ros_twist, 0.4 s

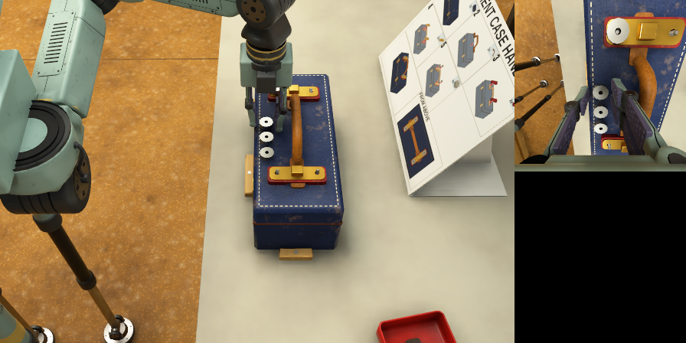R 583 141 956, 0 0 -100, 100 -9 0, 33. Base. Camera 521 -524 1639, 4 62 -78, 100 -8 -1

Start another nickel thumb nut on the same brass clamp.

twist: {linear: {x: 0.000, y: 0.000, z: 0.000}, angular: {x: 0.00, y: 0.00, z: 0.00}}
gripper: {position: 0.015}
cmd_vel: {linear: {x: 0.000, y: 0.000}, angular: {z: 0.000}}
